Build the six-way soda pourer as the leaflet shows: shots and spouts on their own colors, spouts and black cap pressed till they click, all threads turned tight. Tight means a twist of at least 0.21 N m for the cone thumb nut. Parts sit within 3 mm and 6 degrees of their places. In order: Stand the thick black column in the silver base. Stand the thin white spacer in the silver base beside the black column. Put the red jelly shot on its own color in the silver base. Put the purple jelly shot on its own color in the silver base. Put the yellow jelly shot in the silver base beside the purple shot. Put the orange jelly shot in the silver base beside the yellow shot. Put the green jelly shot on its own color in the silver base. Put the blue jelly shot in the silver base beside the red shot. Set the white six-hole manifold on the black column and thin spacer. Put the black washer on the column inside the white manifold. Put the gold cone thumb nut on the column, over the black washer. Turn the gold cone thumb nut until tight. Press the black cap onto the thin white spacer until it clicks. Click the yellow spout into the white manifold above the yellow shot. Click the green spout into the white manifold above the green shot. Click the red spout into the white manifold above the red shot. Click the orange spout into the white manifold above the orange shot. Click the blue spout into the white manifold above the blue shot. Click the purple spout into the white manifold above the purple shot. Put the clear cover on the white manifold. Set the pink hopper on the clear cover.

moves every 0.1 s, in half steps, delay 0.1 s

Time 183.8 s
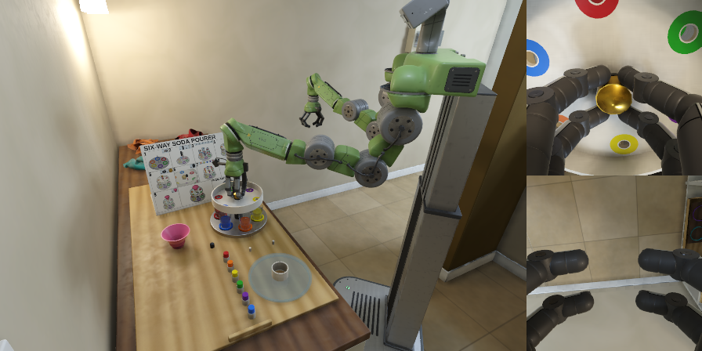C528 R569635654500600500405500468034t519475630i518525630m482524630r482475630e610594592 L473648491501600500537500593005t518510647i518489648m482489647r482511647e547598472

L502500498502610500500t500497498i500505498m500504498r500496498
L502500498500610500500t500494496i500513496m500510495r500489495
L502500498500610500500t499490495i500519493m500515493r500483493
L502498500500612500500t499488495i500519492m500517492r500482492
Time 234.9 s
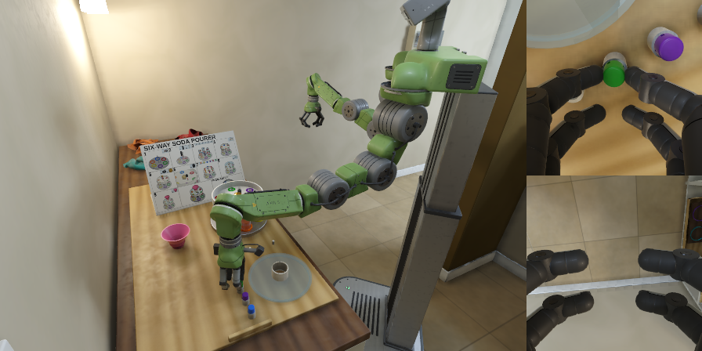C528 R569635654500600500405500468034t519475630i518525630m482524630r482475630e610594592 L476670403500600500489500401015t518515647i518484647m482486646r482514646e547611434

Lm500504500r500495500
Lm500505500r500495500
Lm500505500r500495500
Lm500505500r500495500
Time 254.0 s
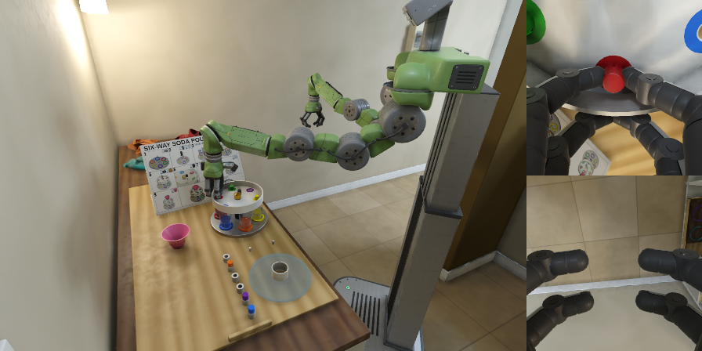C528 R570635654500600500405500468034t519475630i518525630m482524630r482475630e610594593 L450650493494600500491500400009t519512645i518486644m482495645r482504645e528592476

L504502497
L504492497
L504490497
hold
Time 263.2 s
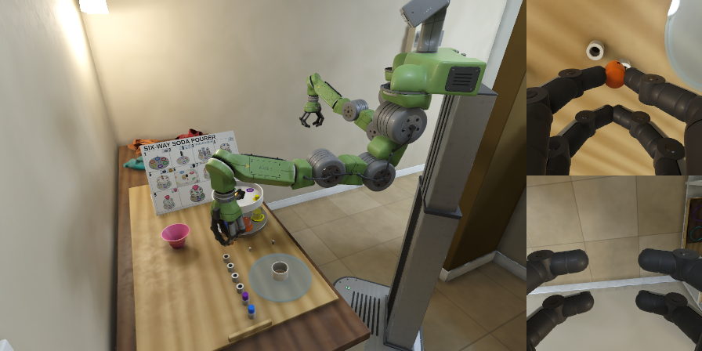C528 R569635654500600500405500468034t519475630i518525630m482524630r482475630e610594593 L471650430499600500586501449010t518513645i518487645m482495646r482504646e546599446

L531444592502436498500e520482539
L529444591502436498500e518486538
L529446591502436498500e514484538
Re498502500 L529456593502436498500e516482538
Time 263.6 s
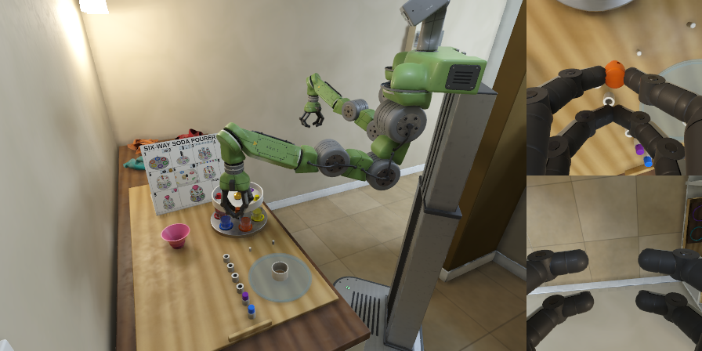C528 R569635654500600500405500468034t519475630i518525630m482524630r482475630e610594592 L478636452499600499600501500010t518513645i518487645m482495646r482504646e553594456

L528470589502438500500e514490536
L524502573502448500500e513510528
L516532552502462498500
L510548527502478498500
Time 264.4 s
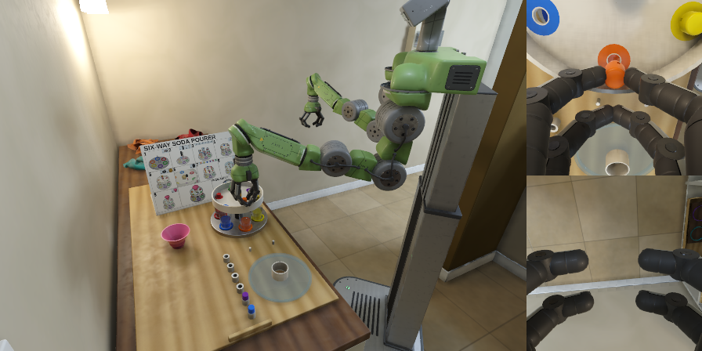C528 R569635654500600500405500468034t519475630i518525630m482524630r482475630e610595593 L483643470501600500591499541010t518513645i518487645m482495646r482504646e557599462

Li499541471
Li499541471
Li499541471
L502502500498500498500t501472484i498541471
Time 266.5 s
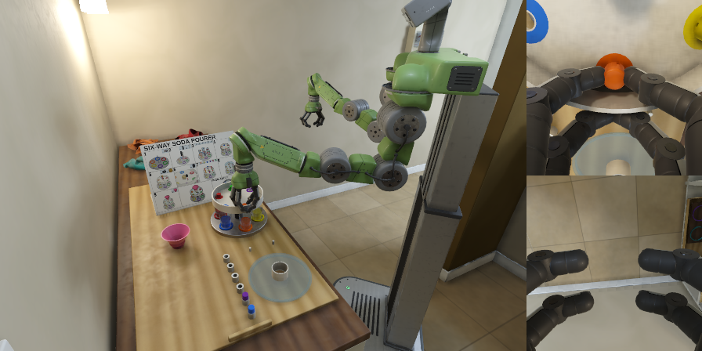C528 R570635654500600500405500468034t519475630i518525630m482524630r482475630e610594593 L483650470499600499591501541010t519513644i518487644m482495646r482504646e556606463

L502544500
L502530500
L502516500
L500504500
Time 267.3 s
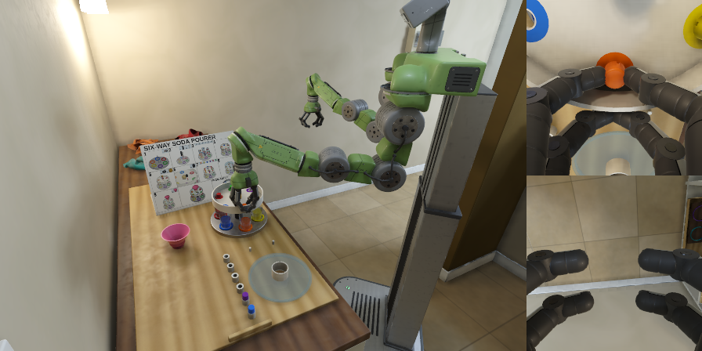C528 R569635654500600500405500468034t519475630i518525630m482524630r482475630e610594593 L482649470502600498591499540010t519513644i518487645m482495646r482504646e556604463

hold
L504498499
hold
hold
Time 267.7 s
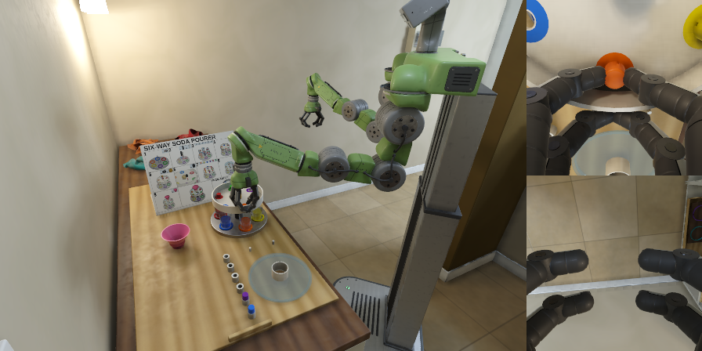C528 R569635654500600500405500468034t519475630i518525630m482524630r482475630e610594593 L482649470502600498591499541010t518513644i518487645m482495646r482504646e556604463

L502498498
hold
L504498499
Lm500548453r500452451
Lm500547453r500453451
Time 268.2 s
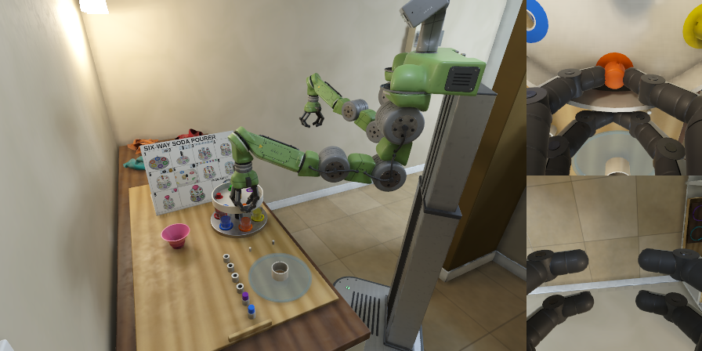C528 R569635654500600500405500468034t519475630i518525630m482524630r482475630e610594592 L483649470502600498591499541010t518513644i518487645m482495646r482504646e556604463

Lt501466478i500547463m500545456r500454455
Lt500482491i500527486m500525483r500475482
Lt499500500i500501500m500497500r500503500
Lt499501500i500499500m500495500r500505500
Lt500501500m500495501r500505501
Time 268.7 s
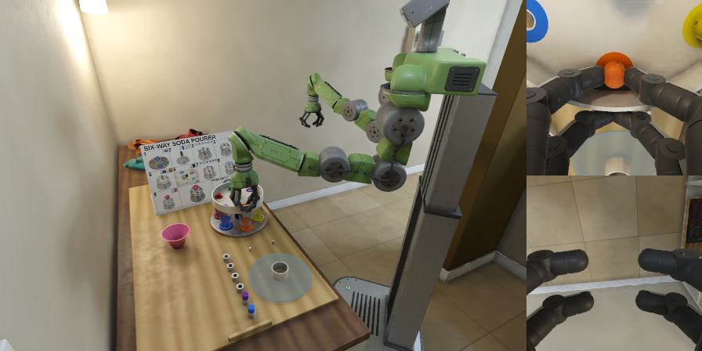C528 R569635654500600500405500468034t519475630i518525630m482524630r482475630e610594592 L483649470502600498591499541012t518514645i518486645m482494645r482505646e557604463

Lt500502499i500500499m500495500r500504500
L502500498t500503499i500499499r500504500
Lt500503500i500498500m500498500r500502500
Lt500501500i500498500
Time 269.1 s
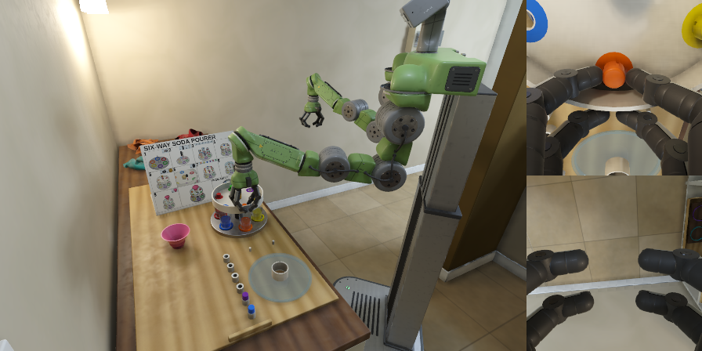C528 R569635654500600500405500468034t519475630i518525630m482524630r482475630e610594593 L483649470502600498591499541017t518517644i518483645m482488646r482510646e557604463

L502480500t500498500
L502452498t500499502i500500501m500494501r500506501
L501436492500502500500i500500501m500493501r500509501
L503434483500506500500t501502502i500500501r500508500
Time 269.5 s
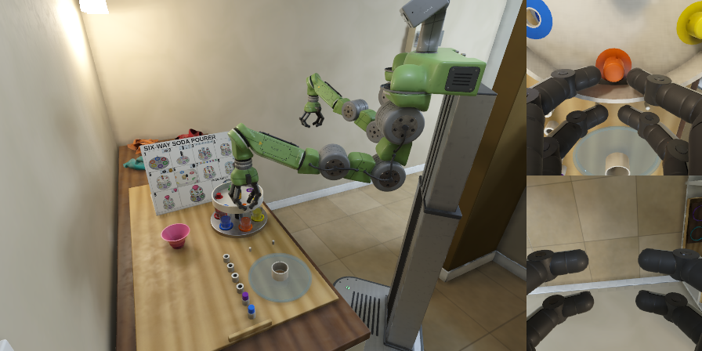C528 R569635654500600500405500468034t519475630i518525630m482524630r482475630e610594593 L483643470502600498592499540019t518517645i518482646m482485646r482514647e556598463

L504456463502512500500t501504501i500497501m500494501r500507500
L504486437502522500500m500496500r500504500
L505512414502530500500t500503500m500498500r500502500
L507528404500536500500
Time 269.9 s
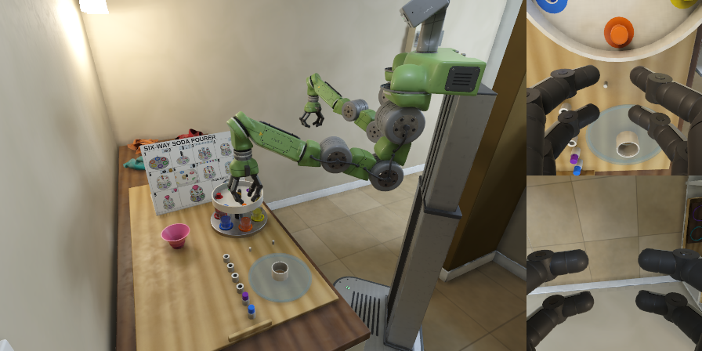C528 R569635654500600500405500468034t519475630i518525630m482524630r482475630e610594593 L483636462502600499595499531024t519520647i518480647m482479647r482521647e556595460

L506534400500538500500
L506534398500536500500
L506532400500536500500e496520462
L508534399500538500500e500512462
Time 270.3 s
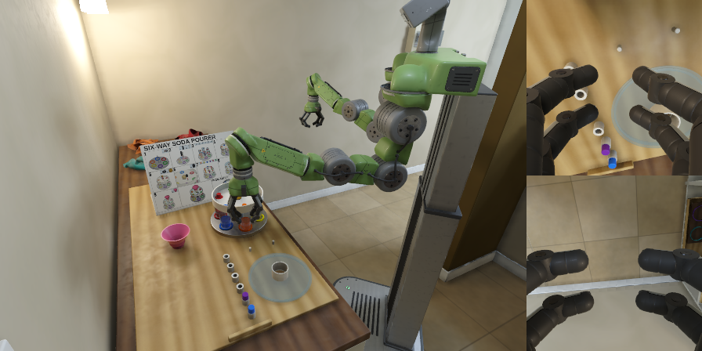C528 R569635654500600500405500468034t519475630i518525630m482524630r482475630e610594593 L484642441501600499600499505026t519522647i518479647m482478647r482522647e556602452

L508534399500538500500
L506534400500538502500
L504532400498538502500
L506534400498538502500
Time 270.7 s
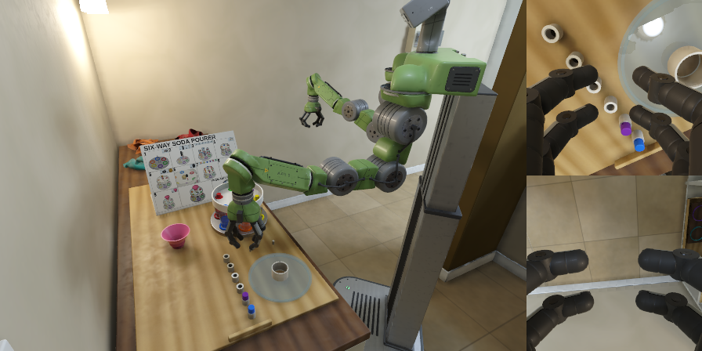C528 R569635654500600500405500468034t519475630i518525630m482524630r482475630e610594593 L485651416501600500596499473027t519522647i518479647m482478647r482522647e554608441

L507532402500536502500
L506532400500536502500
L507532404498538502500
L507532406498536500500
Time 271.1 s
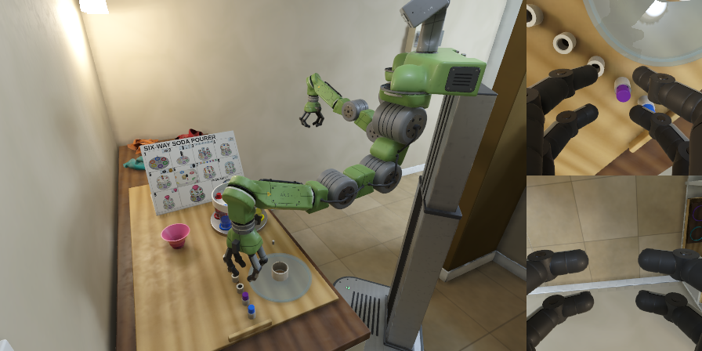C528 R569635654500600500405500468034t519475630i518525630m482524630r482475630e610594593 L486657397501600501587500451027t519522647i518479647m482478647r482522647e552611432

L505528418498532500500
L504522439498524502500
L504514463498514502500
Re498498500 Le497510494
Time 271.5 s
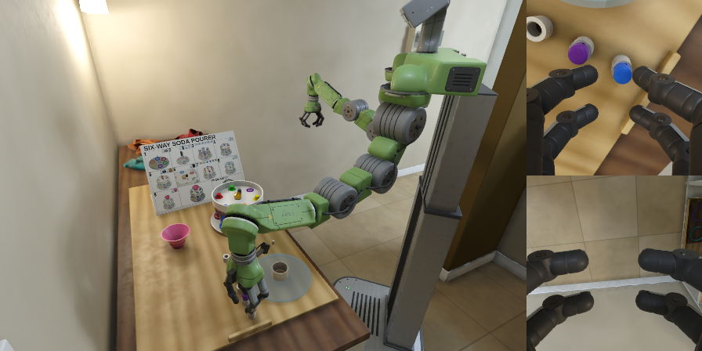C528 R569635654500600500405500468034t519475630i518525630m482524630r482475630e610594593 L487664380501600501573500432027t519522647i518479647m482478647r482522647e550611423

hold
hold
L500496502
hold
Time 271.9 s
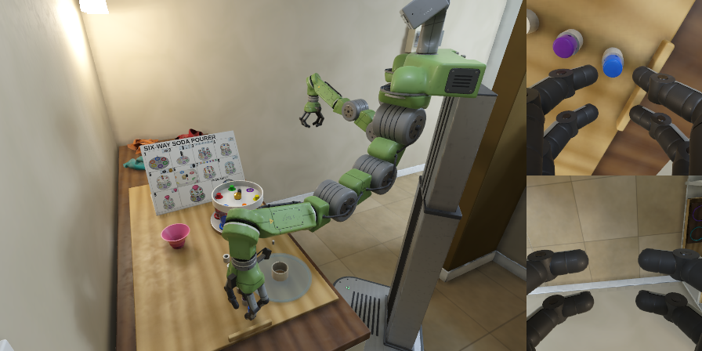C528 R569635654500600500405500468034t519475630i518525630m482524630r482475630e610594592 L487665378500600500572500431027t519522647i518479647m482478647r482522647e549613422

L502504500
L500522500
L500536500
L500526500
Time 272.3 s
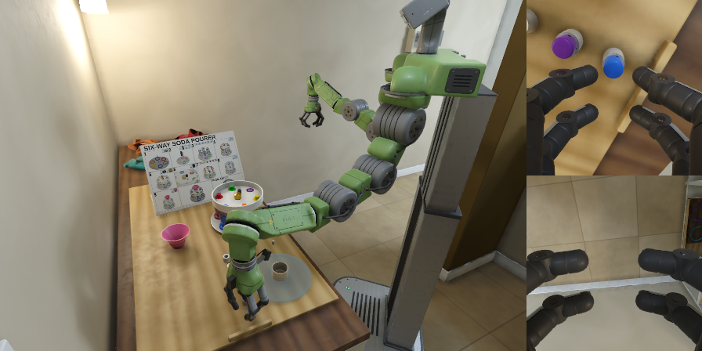C528 R569635654500600500405500468034t519475630i518525630m482524630r482475630e610594592 L487667378500600500572500431027t519522647i518479647m482478647r482522647e549613422

hold
hold
Lt500497500i500504500m500504500r500497500
Lt500495500i500506500m500505500r500495500
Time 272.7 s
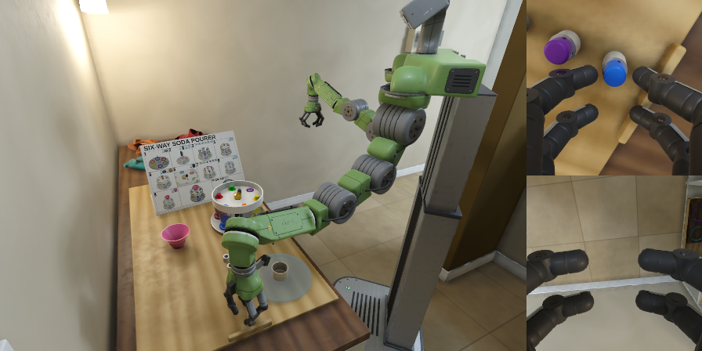C528 R569635654500600500405500468034t519475630i518525630m482524630r482475630e610594592 L487670378500600500572500431026t519522647i518479647m482479647r482522647e549615422

Lt500495500m500505500r500495500
Lt500495500i500506500m500506500r500495500
Lt500495500i500506500m500505500r500495500
Lt499500500i500501500m500506500r500495500
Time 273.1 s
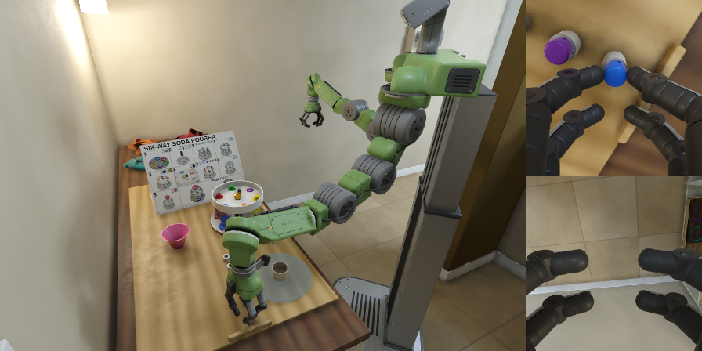C528 R569635654500600500405500468034t519475630i518525630m482524630r482475630e610594592 L487670378500600500572500431015t519516647i518485647m482485647r482516647e549615422

Lt500501500m500506500r500495500
Lm500506500r500495500
Li500501499m500506500r500495500
Lm500505500r500495500
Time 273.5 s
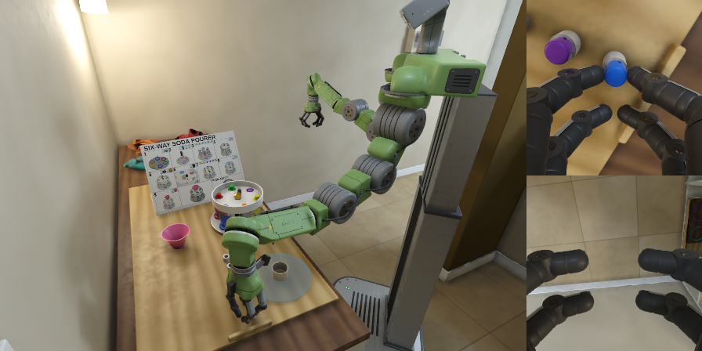C528 R569635654500600500405500468034t519475630i518525630m482524630r482475630e610594592 L487670378500600500572500431016t519517647i518485647m482493647r482509647e549615422

Lr500495500
Lt500485494i500520491m500518490r500482491
Lt500474486i500536479m500533476r500467477
Lt500467480i500544469m500542465r500459466
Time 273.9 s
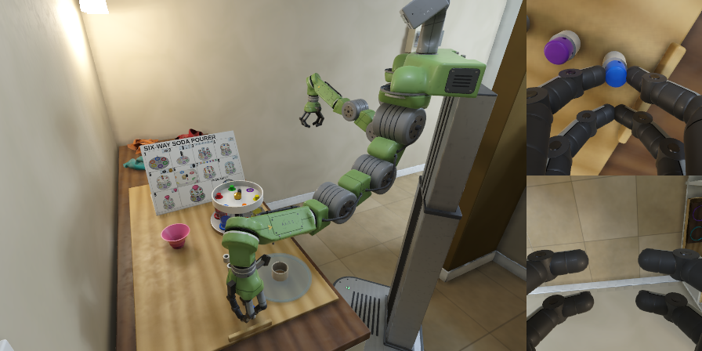C528 R569635654500600500405500468034t519475630i518525630m482524630r482475630e610594592 L487670378500600500572500431012t519515646i518487646m482495646r482506646e549615422

Lt500469481i500543470m500540467r500461468
Lm500540467r500461468
Lt500470482r500461469
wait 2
L502470500
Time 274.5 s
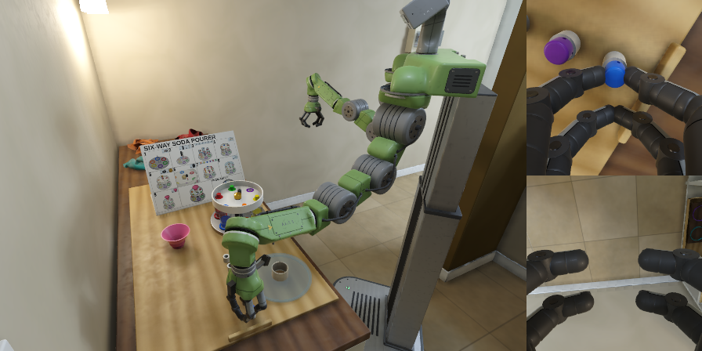C528 R569635654500600500405500468034t519475630i518525630m482524630r482475630e610594592 L487670378500600500572500431010t519513645i518487646m482496646r482505645e549615422

L503442504
L499426516
L493426533
L485438561500498500500
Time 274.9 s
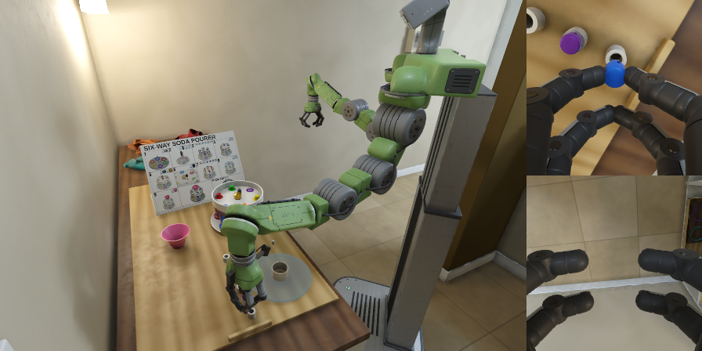C528 R569635654500600500405500468034t519475630i518525630m482524630r482475630e610594592 L486660379500600500572500431010t519513645i518487646m482496646r482505645e549611423

L479456586500496500500
L475466597502496500500
L473470599502496500500
L473472599502496500500e489484544
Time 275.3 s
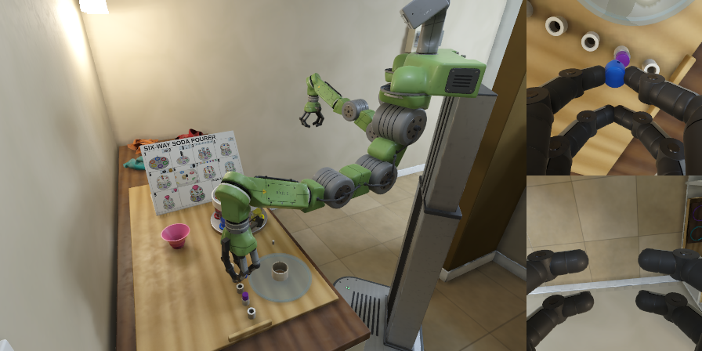C528 R569635654500600500405500468034t519475630i518525630m482524630r482475630e610594592 L482650395500600499573500432010t519513645i518487646m482496646r482505645e548606431

L473472599502496500500e485484543
L473470599502496500500
L473472599502496500500
L475472597500496500500
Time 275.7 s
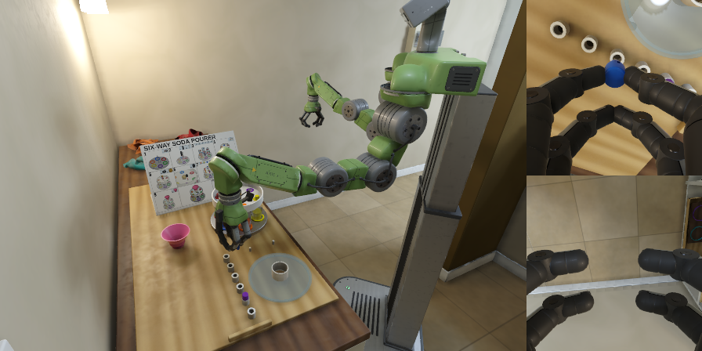C528 R569634654500600500405500468034t519475630i518525630m482524630r482475630e610594592 L475644417500600500576500435010t519513645i518487646m482496646r482505645e546602440

L473470597500496500500
L473470599502496500500
L475470599502496500500
L475470597
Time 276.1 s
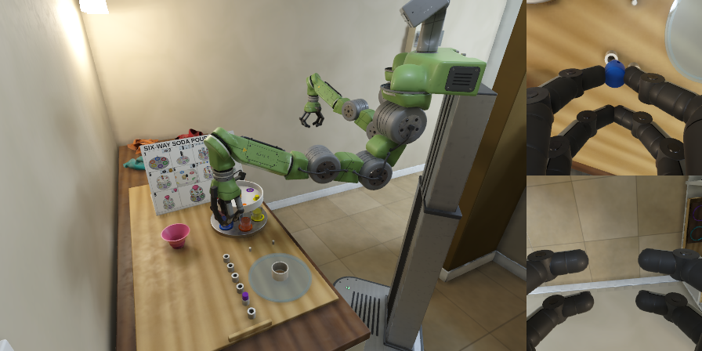C528 R569635654500600500405500468034t519475630i518525630m482524630r482475630e610594592 L468637441500600500578500437010t519513645i518487646m482496646r482505645e542594452

L473472597500496500500
L473476595
L476486591502496502500
L481512574
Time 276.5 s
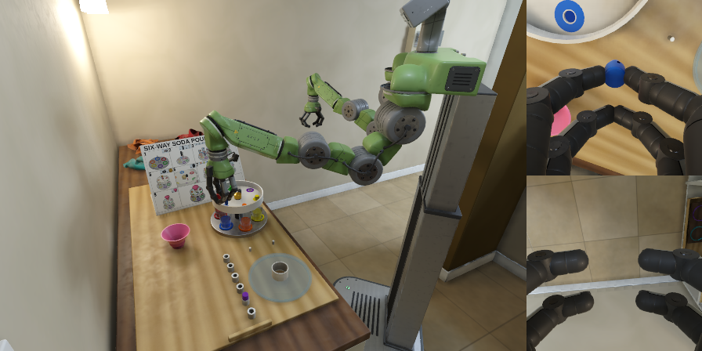C528 R569635654500600500405500468034t519475630i518525630m482524630r482475630e610594592 L462632463501600499579499439010t519513645i518487646m482496646r482505645e536587462

L488538551500498502500
L496550525
L501550506
L502530498
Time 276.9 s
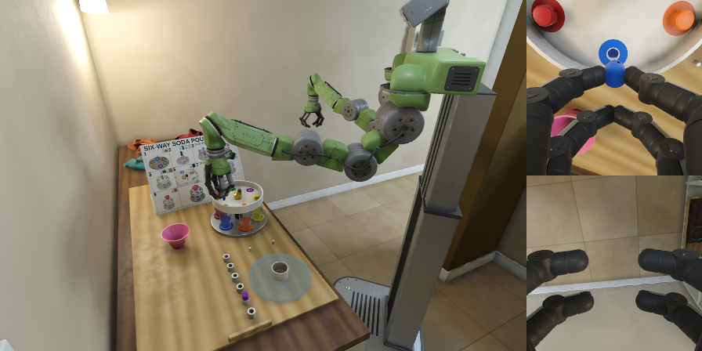C528 R569635654500600500405500468034t519475630i518525630m482524630r482475630e610594592 L459640472500600499580499441010t519513645i518487646m482496646r482505645e535593465

L502508498
Li501544469
hold
hold
L502502498
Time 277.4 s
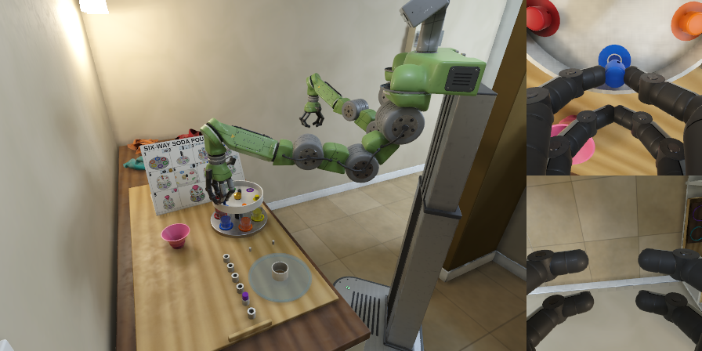C528 R569635654500600500405500468034t519475630i518525630m482524630r482475630e610594592 L459643472500600500580500440010t519513645i518487646m482496646r482505645e535594465

L502504498
L502508498
L502510500
L504512499
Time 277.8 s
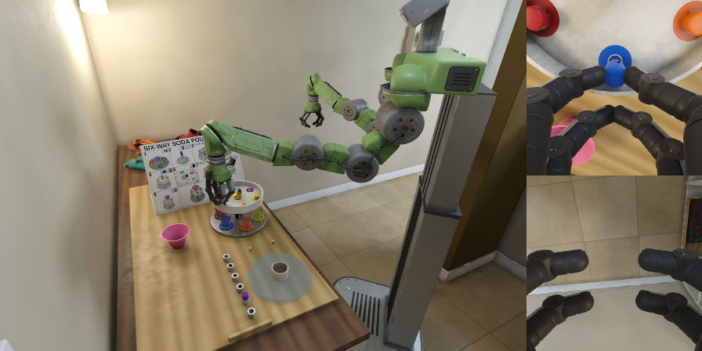C528 R569635654500600500405500468034t519475630i518525630m482524630r482475630e610594592 L459644472500600500580500440010t519513645i518487646m482496646r482505645e535594465

L504510499
L502506498
hold
hold
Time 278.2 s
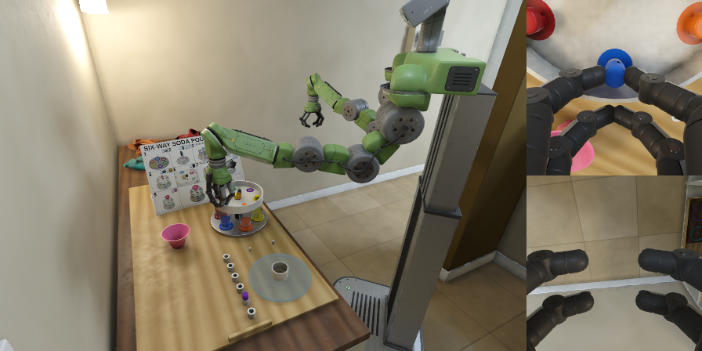C528 R569635654500600500405500468034t519475630i518525630m482524630r482475630e610594592 L459646472500600500580500440010t519513645i518487646m482496646r482505645e536596465

hold
hold
L504512499t499466479i501548462m500544460r500457462
L504526499t499464476i501550457m500547455r500454457
L502532500t500463475i501551456m500547454r500454456
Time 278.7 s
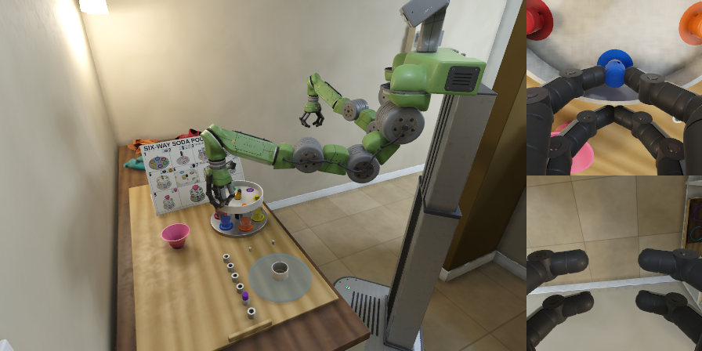C528 R569635654500600500405500468034t519475630i518525630m482524630r482475630e610594592 L459648472500600500580500440010t518513645i518487646m482496646r482505645e536596465

L502528498i501551456
L504538497
L504548497t500463475i500551458
L504548497
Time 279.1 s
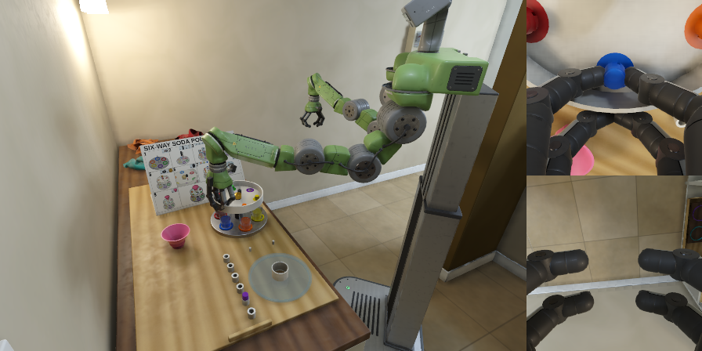C528 R570635654500600500405500468034t519475630i518525630m482524630r482475630e610594592 L459650472498600500580502440010t518513645i518487645m482496645r482505645e535598465

L504544497
L502532498
L504516497
L504504497
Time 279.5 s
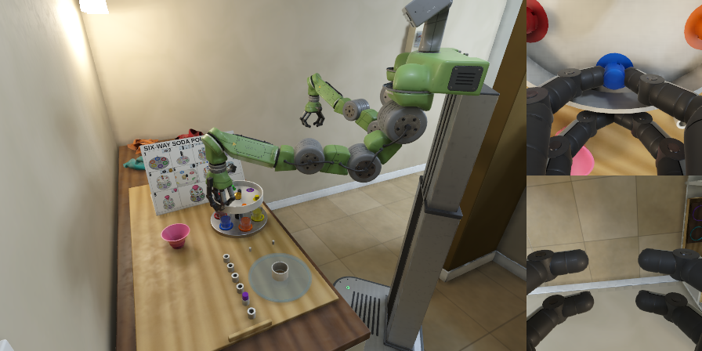C528 R570635654500600500405500468034t519475630i518525630m482524630r482475630e610594593 L459650472499600501580501440010t518512644i518487645m482496645r482505645e535598465

L504494499
L504492499
hold
hold
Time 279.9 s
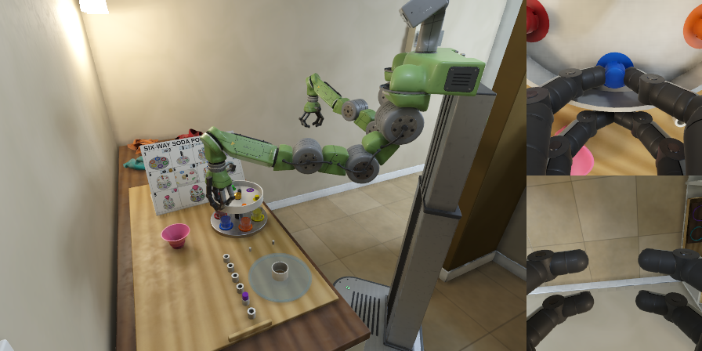C528 R568635654500600500405500468034t519475630i518525630m482524630r482475630e610594592 L459649472500600500580500440010t518513645i518487645m482496645r482505645e536597465

hold
Lt500470482i500542471m500540468r500461469
Lt500489495i500517493m500516492r500485492
Lt500501500i500500501m500500501r500500501
Lt500501500i500499500m500499500r500501500
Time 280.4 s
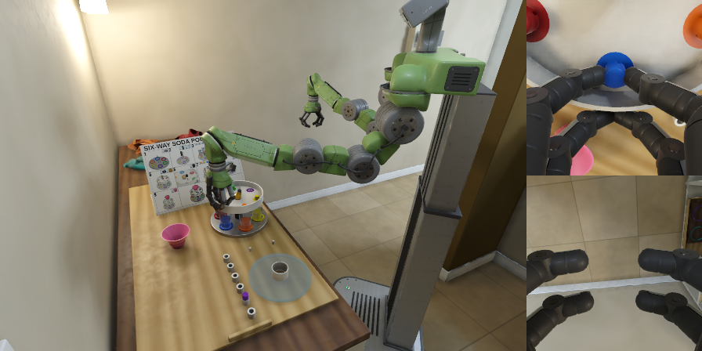C528 R569635654500600500405500468034t519475630i518525630m482524630r482475630e610594592 L459649472500600500580500440012t518514645i518486646m482496646r482506646e536597465

Lt500501499i500499499m500499499r500501499
Lt500501499i500499499m500499499r500501499
Lt500504500i500497500m500495500r500505500
Lt500506501i500496500m500489500r500510500
Lt500504501m500489500
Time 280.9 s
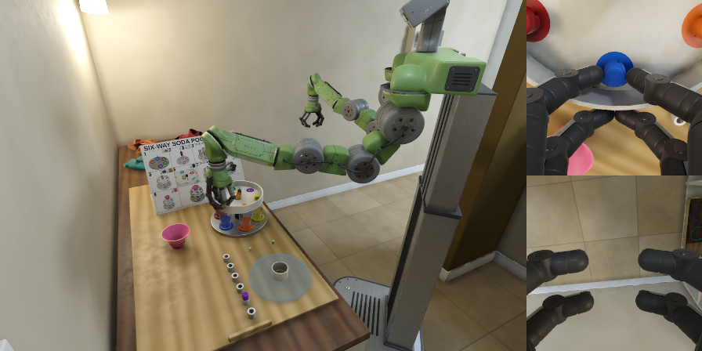C528 R569635654500600500405500468034t519475630i518525630m482524630r482475630e610594592 L459649472500600500580500440020t518518645i518483646m482491646r482510646e536597465

Lt500501501i500499500
L504494497t500498501r500503501
L504470497r500502501
L503444495
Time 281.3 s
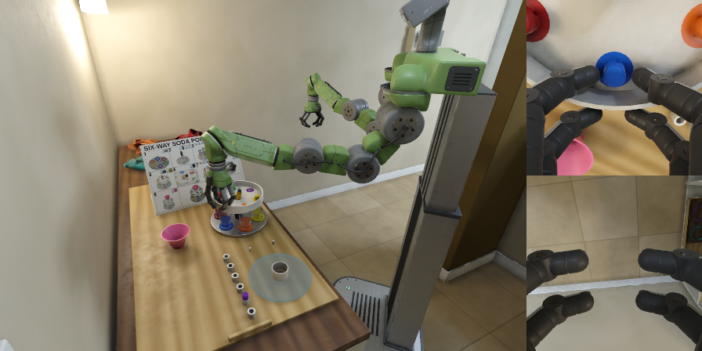C528 R569635654500600500405500468034t519475630i518525630m482524630r482475630e610594592 L459648472500600500580500440023t518520647i518481646m482482646r482518646e536596465

L504434487
L510442472t500502500i500498500m500497500r500503500
L518474445500502500500e508496476
Re496500503 L524506419500504500500e515524465
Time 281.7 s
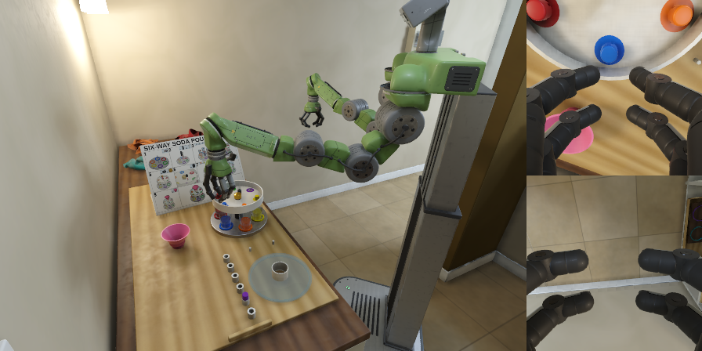C528 R569635654500600500405500468034t519475630i518525630m482524630r482475630e610594592 L460636470499600500580500440023t518519647i518480646m482481646r482519647e536590464

L527528405500504498500
L528534398500504498500
L528538398500506500500
L530538398
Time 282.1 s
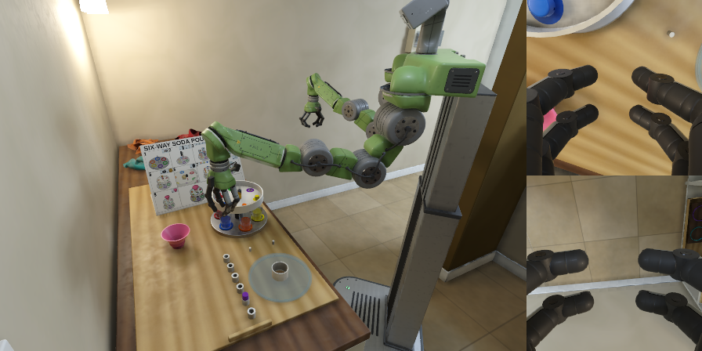C528 R569635654500600500405500468034t519475630i518525630m482524630r482475630e610594592 L465641450500600500578500438026t518521647i518479646m482479646r482522647e541596455

L530540398500504500500
L531538400500504500500
L531538400498504498500
L530538398498506498500
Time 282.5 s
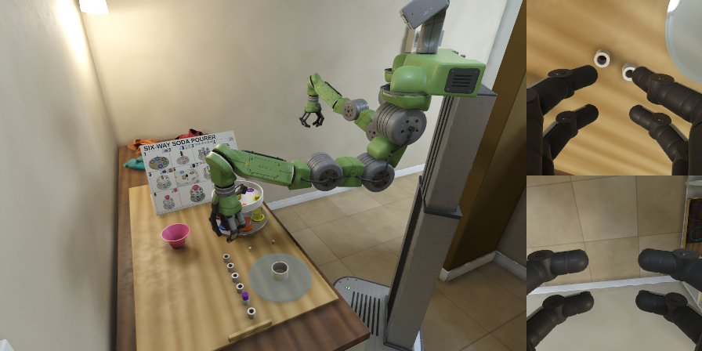C528 R569635654500600500405500468034t519475630i518525630m482524630r482475630e610594592 L471649428499600500576501435026t518521647i518479646m482479646r482522647e545603445

L528536398500506500500
L528536398500504500500
L529538400498504500500
L528536407498504500500
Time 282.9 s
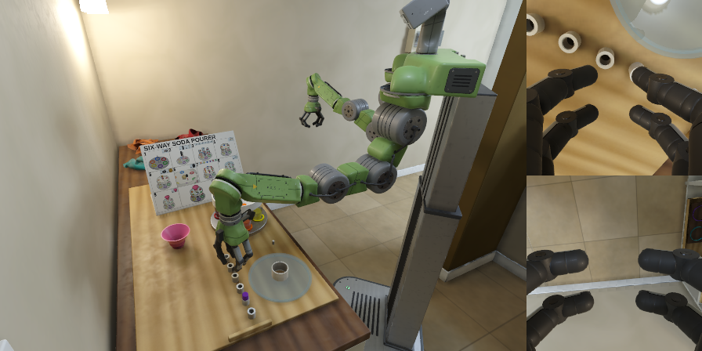C528 R569635654500600500405500468034t519475630i518525630m482524630r482475630e610594592 L477658406500600501574500432026t518521647i518479646m482479646r482522647e547608436

L524528423
L518520445498502502500
L510510472
L505500491
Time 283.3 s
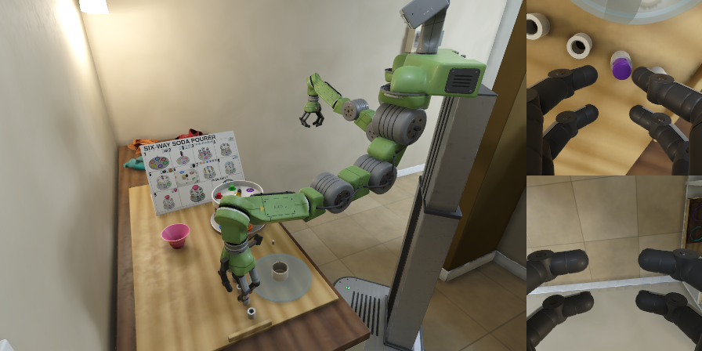C528 R569635654500600500405500468034t519475630i518525630m482524630r482475630e610594592 L482664389500600500572500431026t518521647i518479646m482479646r482522647e548610428

hold
L502498502500500500500
hold
L502502502
